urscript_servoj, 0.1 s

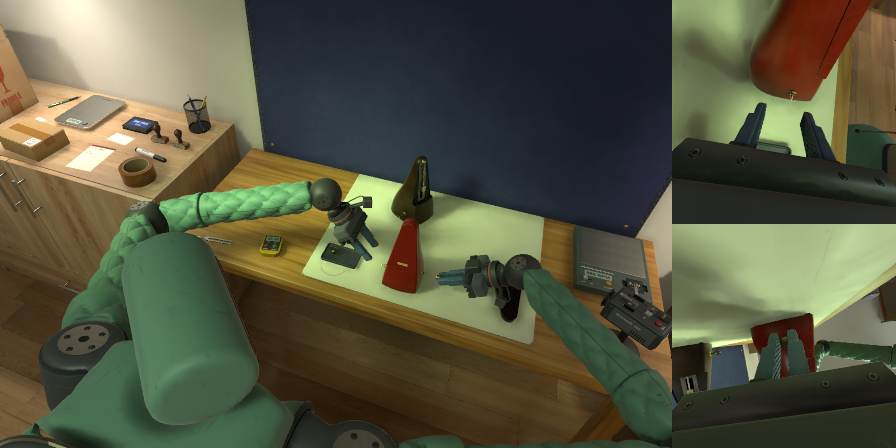R joints 77 69 -87 107 141 -53 103, 710 -284 45, 0 86 -50, -100 0 0, 11. L joints 72 34 -72 109 91 -63 -21, 715 -73 73, -1 -64 -77, -100 1 0, 45. Torso joints 493. Base. Camera -136 -300 999, 68 26 -69, 36 -93 0
servoj([1.3375, 1.2107, -1.5258, 1.8643, 2.4541, -0.9267, 1.7969]) # right
rq_move(230) # right
servoj([1.2527, 0.5975, -1.2635, 1.9068, 1.5899, -1.1049, -0.3648]) # left
rq_move(150) # left
set_torso([0.493])
set_base([0.000, 0.000, 0.0000])

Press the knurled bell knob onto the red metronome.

servoj([1.3379, 1.2046, -1.5255, 1.8656, 2.4504, -0.9213, 1.8035]) # right
rq_move(255) # right
servoj([1.2480, 0.5863, -1.2686, 1.9009, 1.5790, -1.1000, -0.3609]) # left
set_base([0.000, 0.000, -0.0004])
